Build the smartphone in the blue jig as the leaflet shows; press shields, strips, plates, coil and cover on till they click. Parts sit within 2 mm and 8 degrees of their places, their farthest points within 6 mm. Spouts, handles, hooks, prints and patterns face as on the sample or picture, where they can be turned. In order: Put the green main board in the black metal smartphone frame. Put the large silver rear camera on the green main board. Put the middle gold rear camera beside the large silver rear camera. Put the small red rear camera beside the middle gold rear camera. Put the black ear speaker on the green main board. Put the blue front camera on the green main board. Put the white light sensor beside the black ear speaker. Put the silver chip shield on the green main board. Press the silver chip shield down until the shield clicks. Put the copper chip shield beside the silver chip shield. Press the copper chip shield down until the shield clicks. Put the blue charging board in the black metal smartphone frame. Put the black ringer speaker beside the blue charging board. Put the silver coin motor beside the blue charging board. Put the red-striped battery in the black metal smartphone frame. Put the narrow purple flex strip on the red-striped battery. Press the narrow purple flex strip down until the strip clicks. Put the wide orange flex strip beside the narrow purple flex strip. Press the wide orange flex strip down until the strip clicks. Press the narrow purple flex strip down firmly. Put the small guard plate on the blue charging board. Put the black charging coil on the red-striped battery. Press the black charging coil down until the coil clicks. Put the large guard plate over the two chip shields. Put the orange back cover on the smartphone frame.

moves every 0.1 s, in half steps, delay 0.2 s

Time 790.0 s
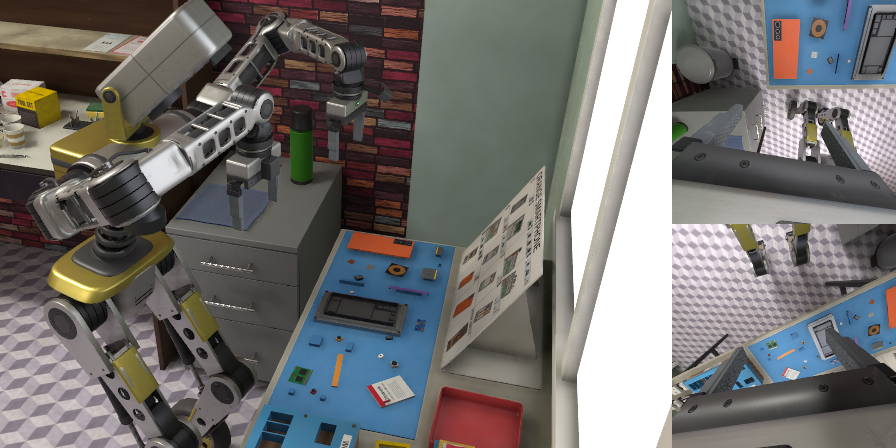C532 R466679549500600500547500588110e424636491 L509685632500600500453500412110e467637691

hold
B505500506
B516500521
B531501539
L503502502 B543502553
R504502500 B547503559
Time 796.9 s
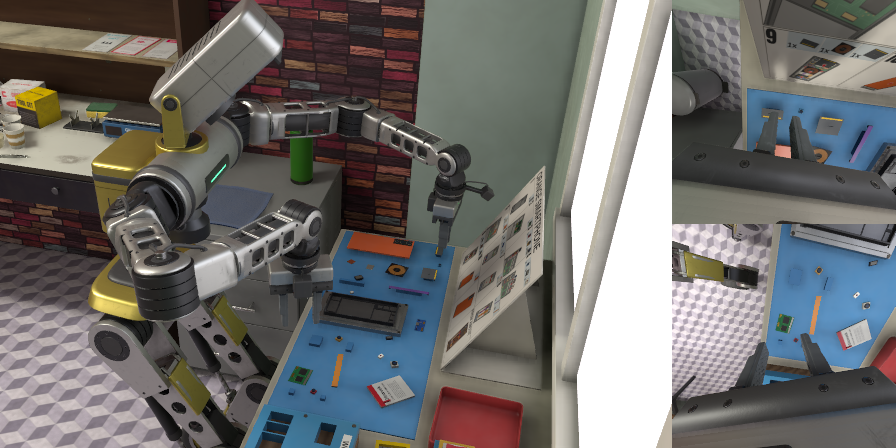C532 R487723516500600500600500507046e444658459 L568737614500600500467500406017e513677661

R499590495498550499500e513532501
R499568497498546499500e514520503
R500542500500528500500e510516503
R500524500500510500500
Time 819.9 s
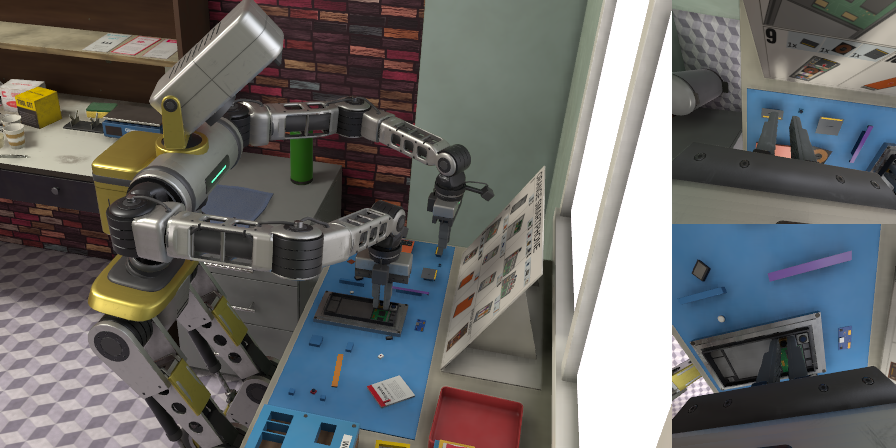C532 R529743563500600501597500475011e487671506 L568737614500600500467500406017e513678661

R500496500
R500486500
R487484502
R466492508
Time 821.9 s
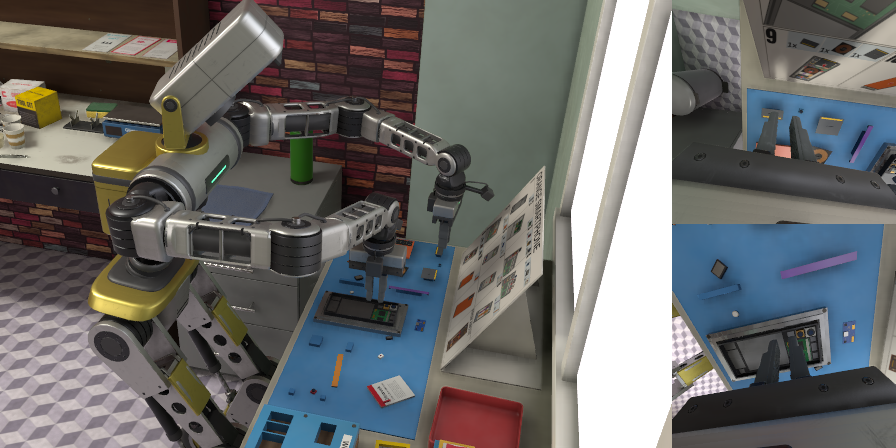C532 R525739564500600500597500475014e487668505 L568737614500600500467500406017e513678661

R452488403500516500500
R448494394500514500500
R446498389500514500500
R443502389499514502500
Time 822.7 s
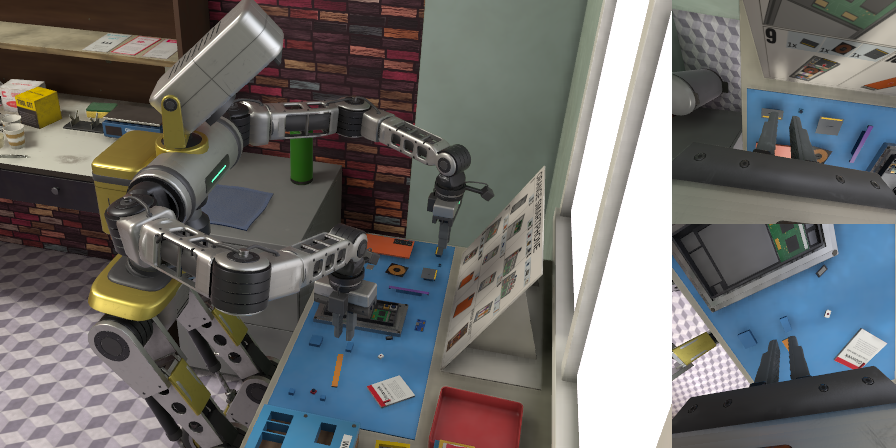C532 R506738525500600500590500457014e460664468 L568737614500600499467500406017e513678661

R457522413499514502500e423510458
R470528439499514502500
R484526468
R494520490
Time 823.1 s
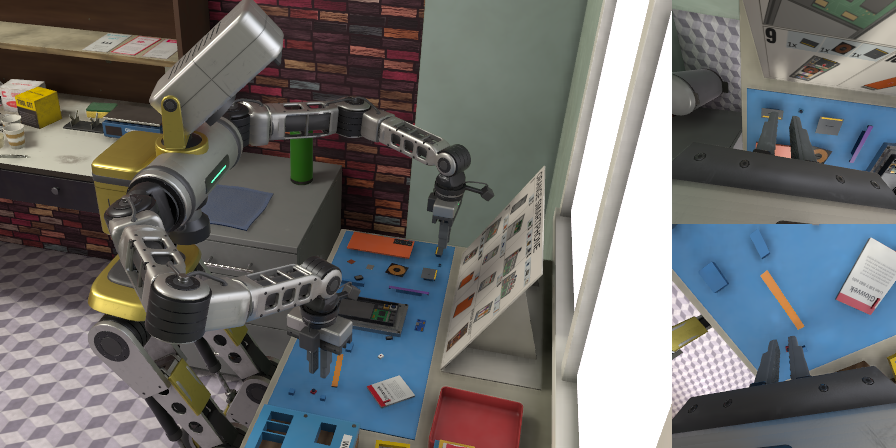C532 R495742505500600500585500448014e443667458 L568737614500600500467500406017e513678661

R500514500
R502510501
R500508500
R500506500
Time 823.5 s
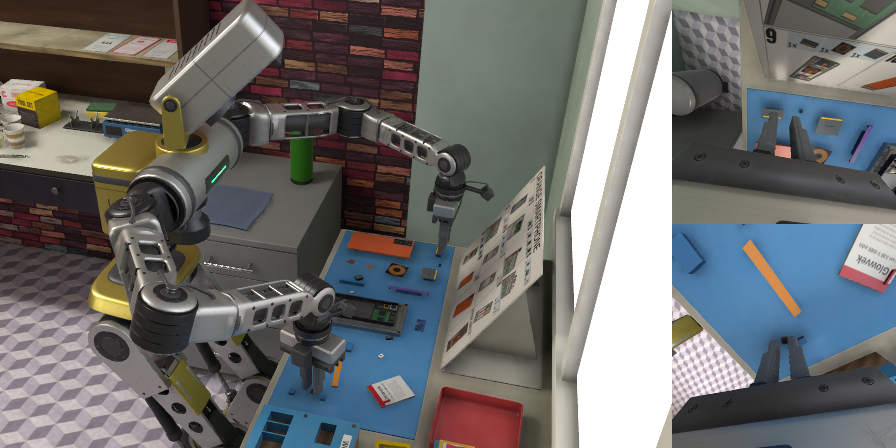C532 R494746502500600500584500446014e442668457 L568737614500600500467500406017e513678661

hold
hold
hold
R500500500500500500495
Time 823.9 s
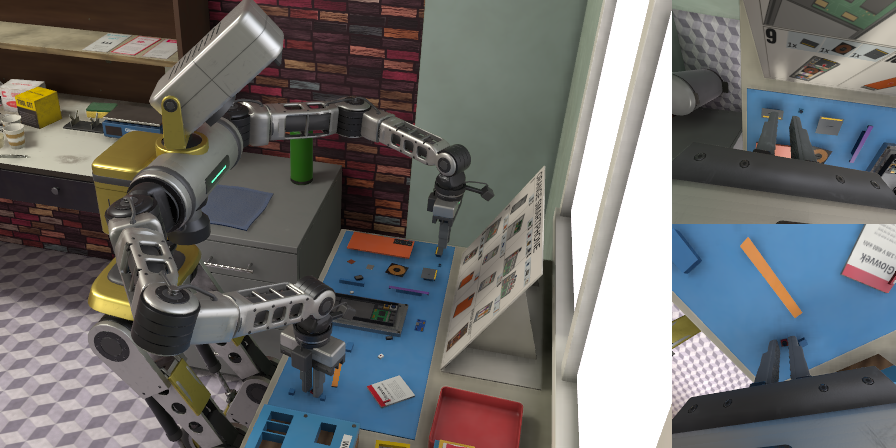C532 R494747502500600500584500446014e442668457 L568737614500600500467500406017e513678661

hold
hold
hold
R500496500
R500488500
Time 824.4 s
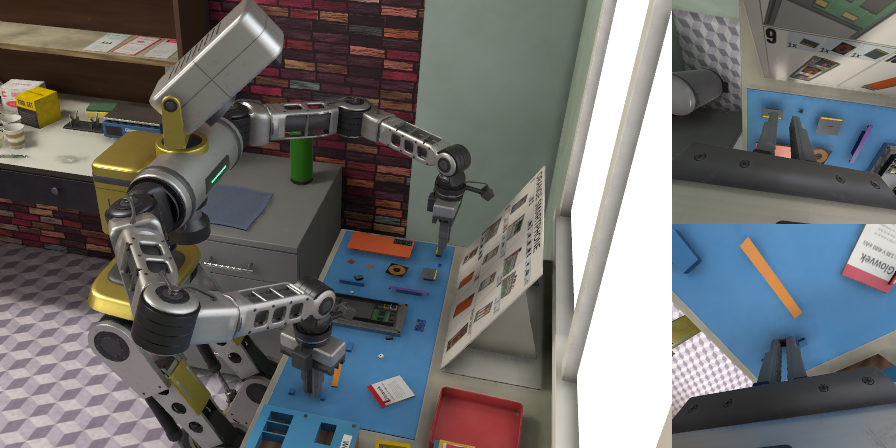C532 R494747502500600500584500446009e442668457 L568737614500600500467500406017e513678661

R509478517500498500500
R523468545500492500500
R538468575500486500500
R549474595500484500500e591480554
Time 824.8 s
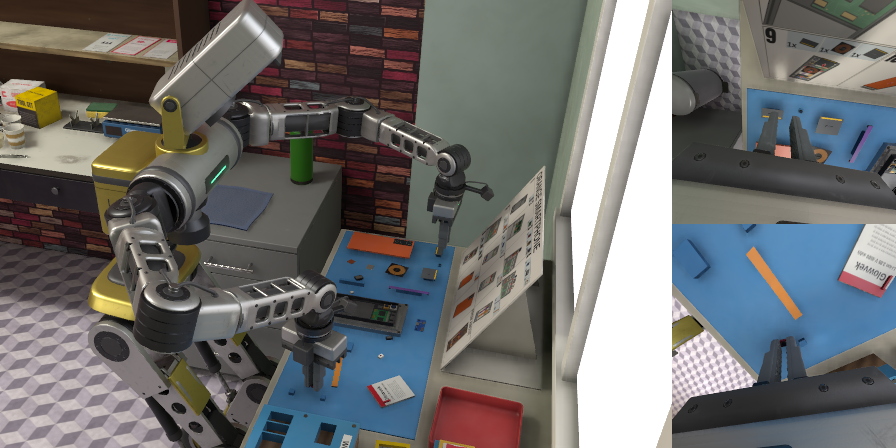C532 R495744505500600500585500447009e443667458 L568737614500600500467500406017e513678661

R554484607500486500500
R557488613500486500500
R557494613500486500500
R556496612501486498500
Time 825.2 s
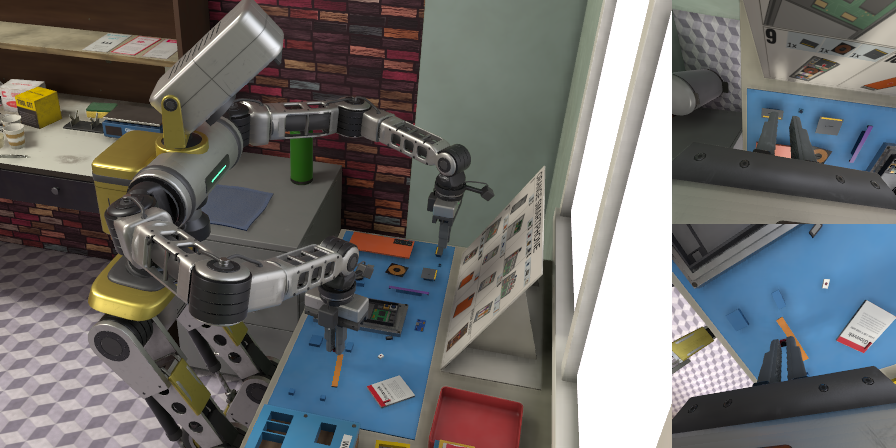C532 R506739525500600500590500456009e461664468 L568737614500600500467500406017e513678661

R557500611501486498500
R558504612500484500500e562508605
R551508600500484500500
R539510580501486498500
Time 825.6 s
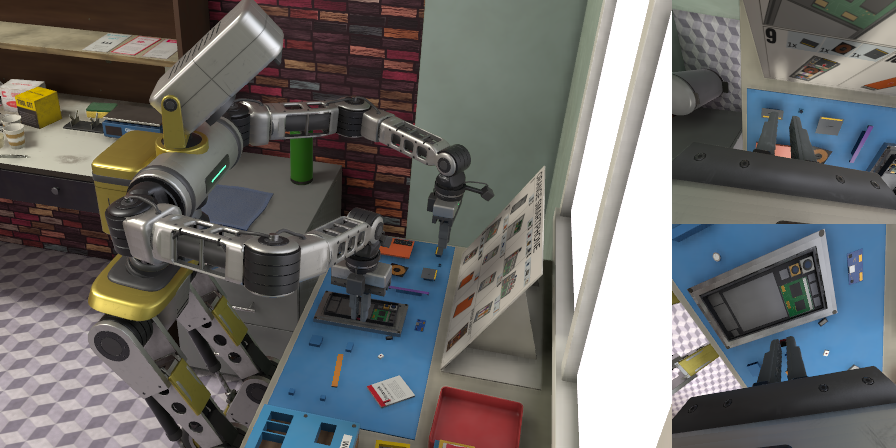C532 R518738549500600500594500466009e478665487 L568737614500600500467500406017e513678661

R525514549501490498500
R514516520501494498500
R505514503
hold
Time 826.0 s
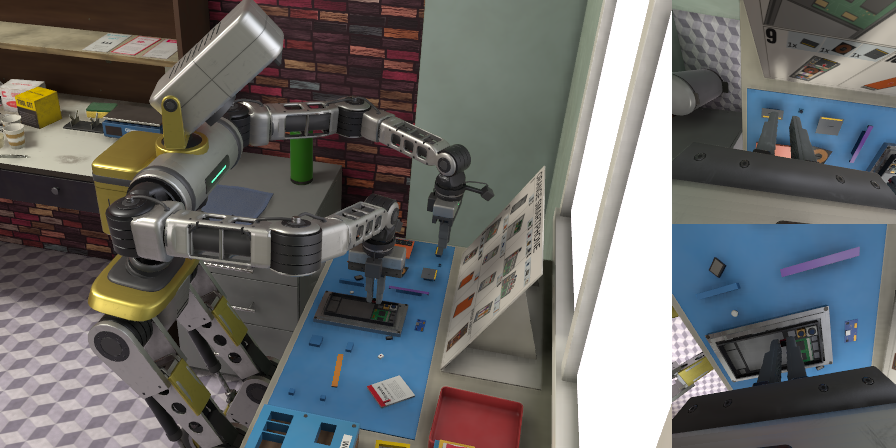C532 R525741564500600500597500475009e487668505 L568737614500600500467500406017e513678661

hold
hold
R500504500
R500508500
R500508500
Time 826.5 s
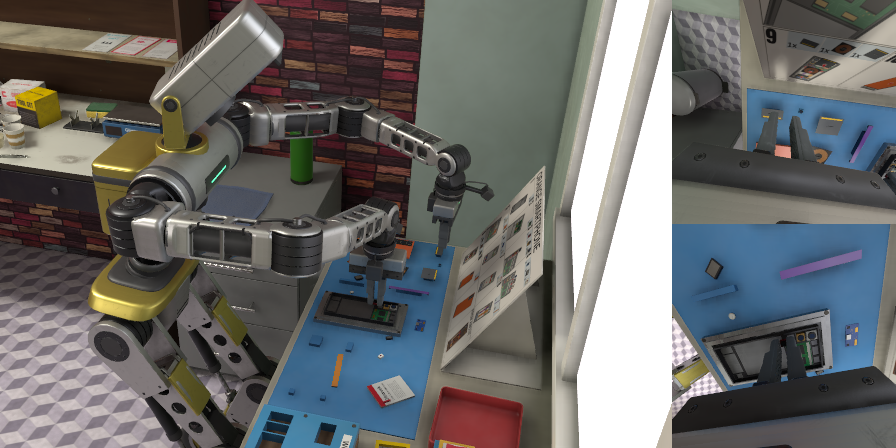C532 R526742564500600500597500475009e487669505 L568737614500600500467500406017e513678661

R500504500
hold
hold
R500500500500500500503
hold
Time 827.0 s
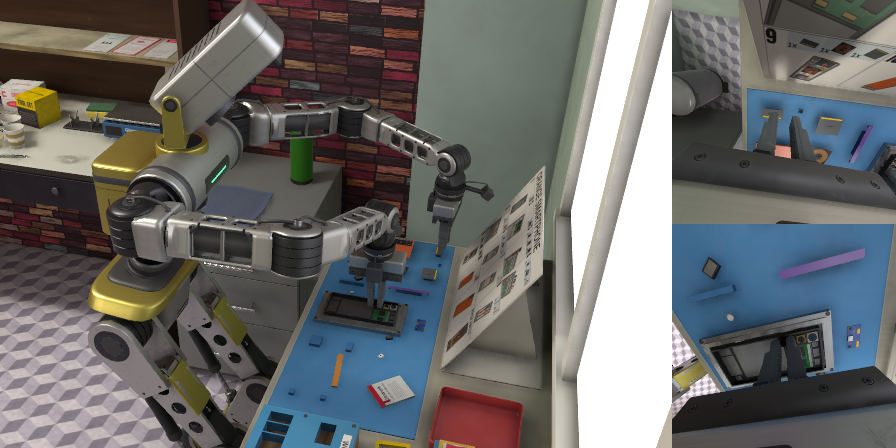C532 R526743564500600500597500475009e487670506 L568737614500600500467500406017e513678661

R500498500
R500492500
R497486501
R479488504
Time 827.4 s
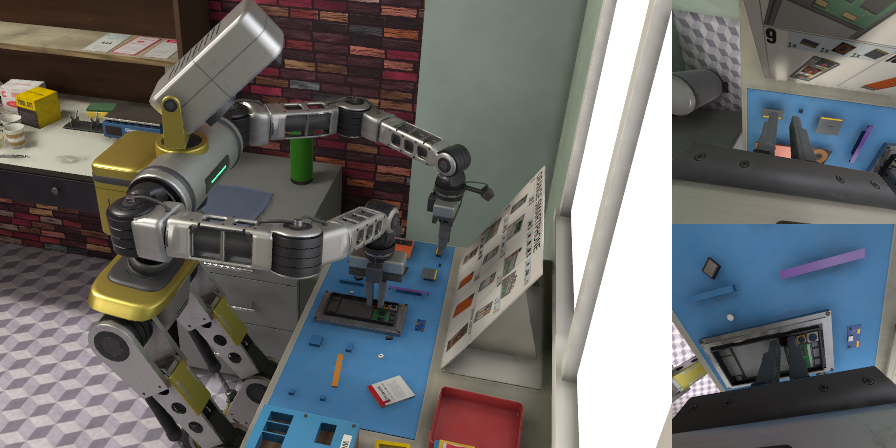C532 R526743564500600500597500475012e487670506 L568737614500600500467500406017e513678661

R460496509
R468510507
R490518501
R508514498
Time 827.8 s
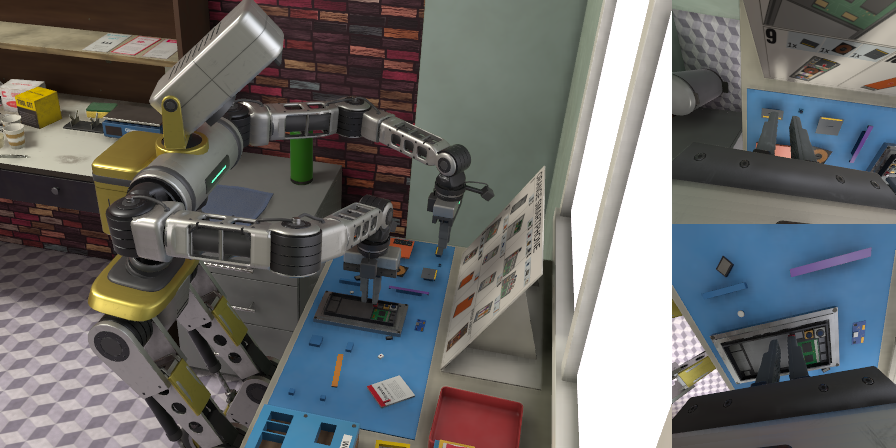C532 R520741565500600500597500475012e486668504 L568737614500600500467500406017e513678661

R515506497
R516500496
R514498496
R505494499
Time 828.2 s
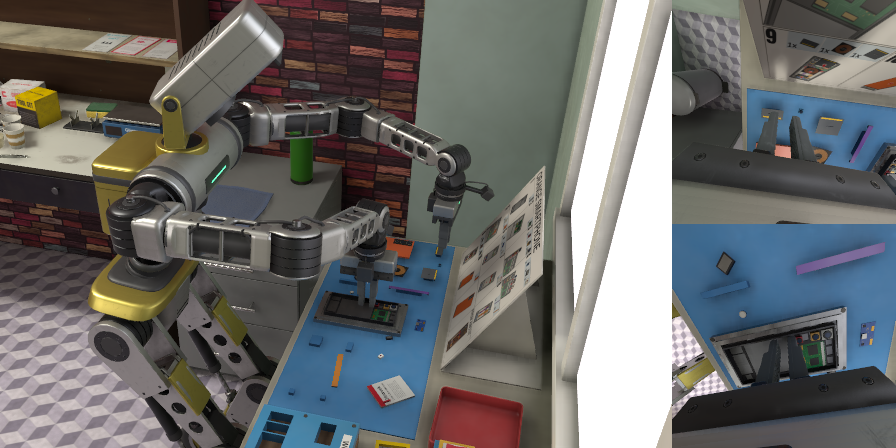C532 R522744565500600500597500475012e486670504 L568737614500600500467500406017e513678661

R497488501
R497480501
R497478501
R499486502
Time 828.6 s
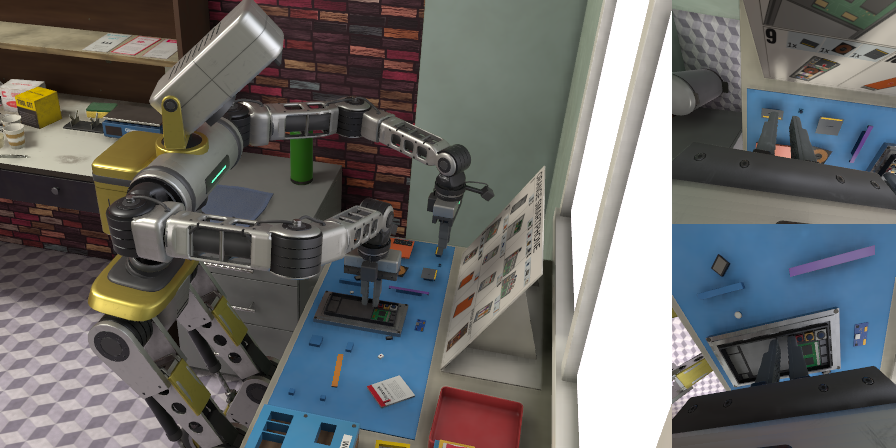C532 R523742564500600500597500475012e487669505 L568737614500600500467500406017e513678661

hold
hold
hold
R513492466500486500506
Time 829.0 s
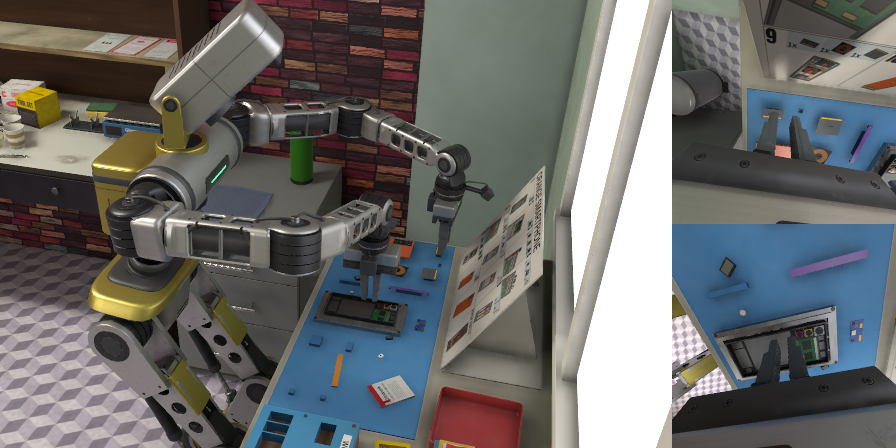C532 R523739565500600500597500475012e486668504 L568737614500600500467500406017e513678661

R527486433500472500500
R537492406500466500500
R539508400500464500500
R532520417500464500500
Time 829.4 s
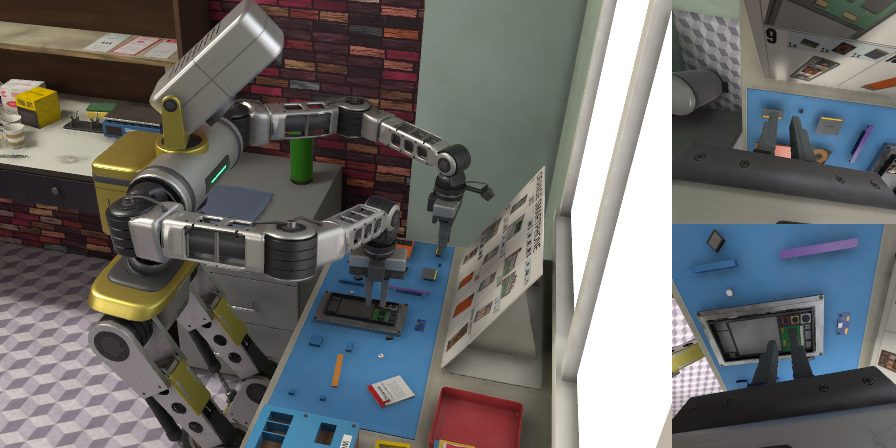C532 R526738555500600500599500488018e485667500 L568737614500600500467500406017e513678661

R521524443500466500500
R511524472500478500500
R503524490
R500520500
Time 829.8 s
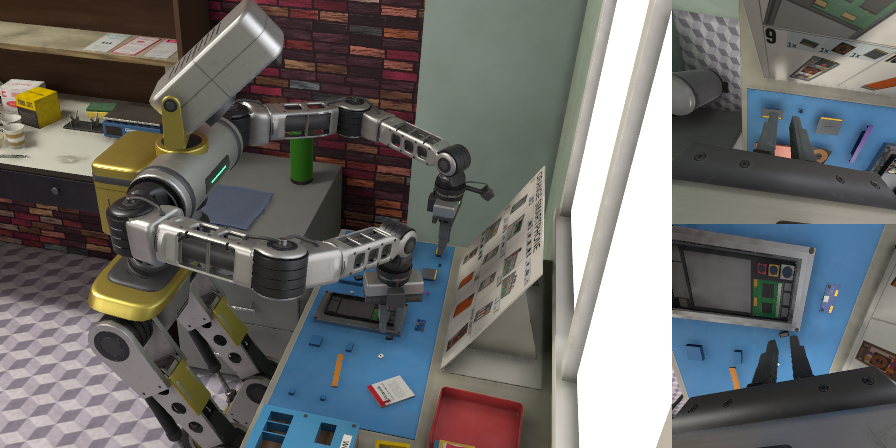C532 R532742539500600501599500514018e481671491 L568737614500600500467500406017e513678661

R499516502
R502512501
R500512500
R500508500
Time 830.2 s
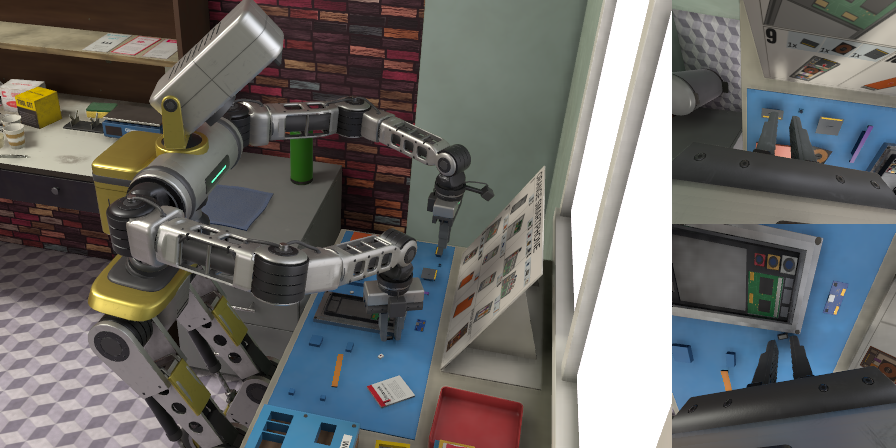C532 R532746539500600500599500514018e481673491 L568737614500600500467500406017e513678661

R500504500
hold
hold
hold
R499500502500500500494
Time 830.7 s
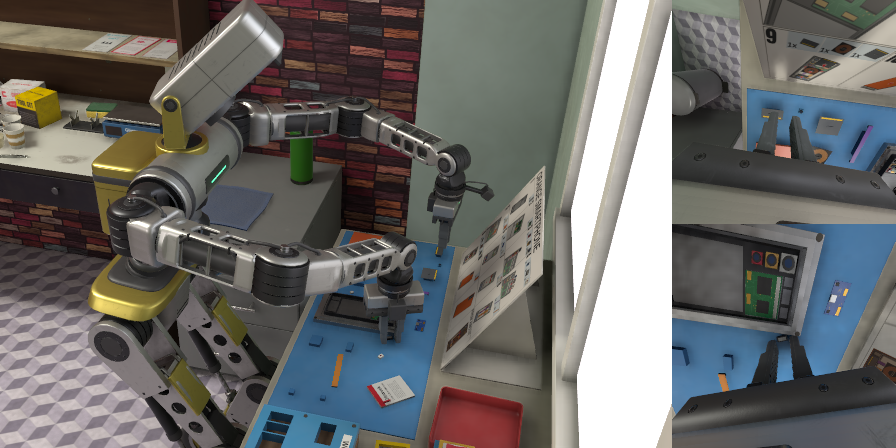C532 R532747539500600500599500514018e481673492 L568737614500600500467500406017e513678661

hold
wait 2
R500494500
R500480500
R500472500500516500500
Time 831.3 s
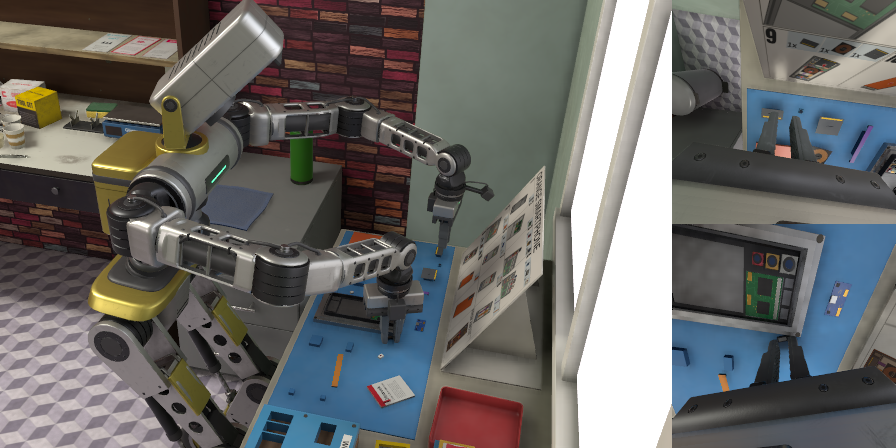C532 R532747540500600500599500514013e481673492 L568737614500600500467500406017e513678661

R501474503500542500500e501476503
R501480505499560502500e501482505
R500482512499564502500e504488509
R498486515500566500500e504488509
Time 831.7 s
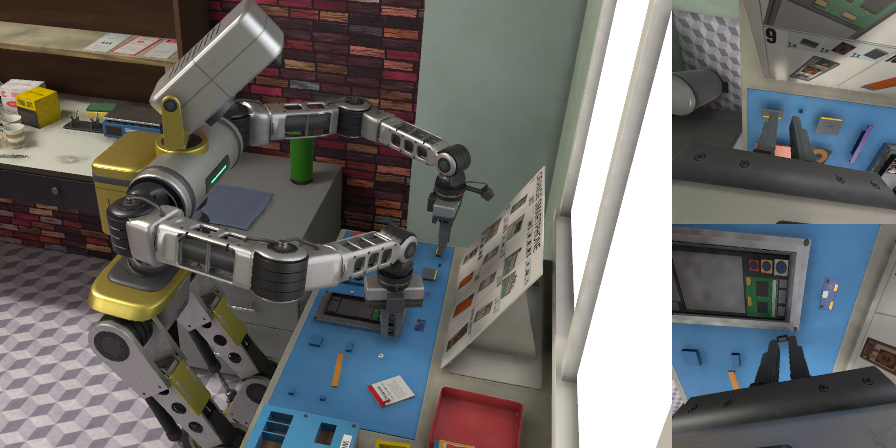C532 R532742540500600500600500494014e481669492 L568737614500600500467500406017e513678661

R500488521500566500500
R500488523500566500500
R500490523500566500500
R498494524500566500500
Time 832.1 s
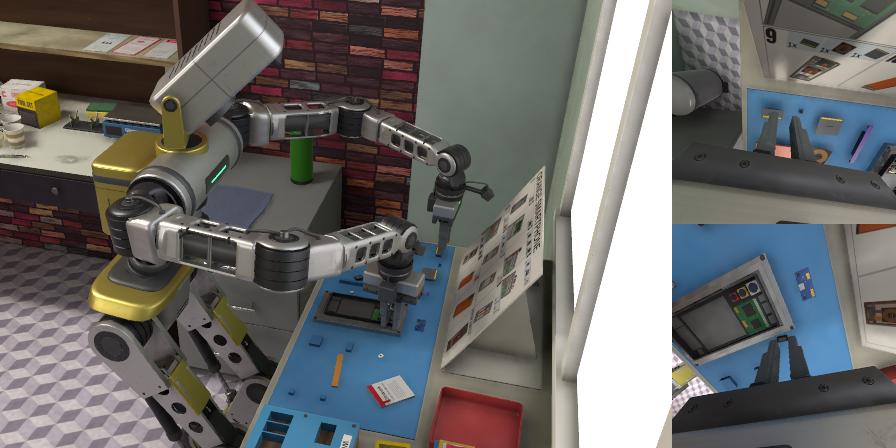C532 R532739544500600500586500448014e482667495 L568737614500600500467500406017e513678661

R499498525500568500500
R499500525500568500500
R499500525500566500500
R500502523500566500500
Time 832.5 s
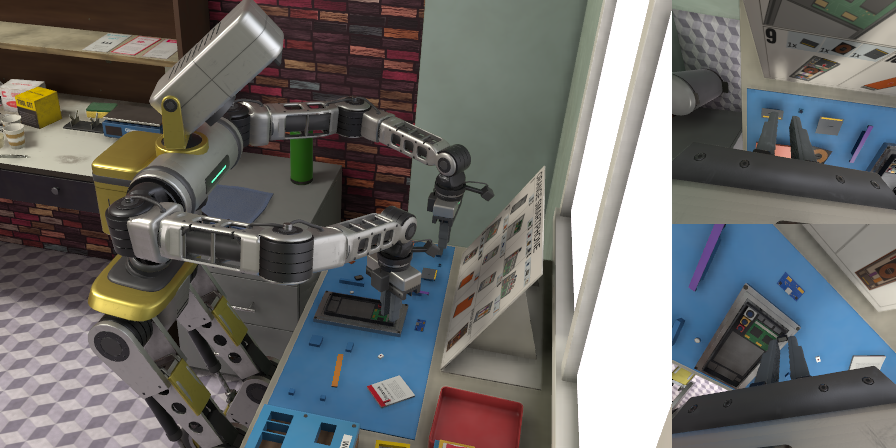C532 R532738548500600500556500417014e484666497 L568737614500600500467500406017e513678661

R500506523500566500500
R500508521500566500500
R499510513500566500500
R500512507500552500500
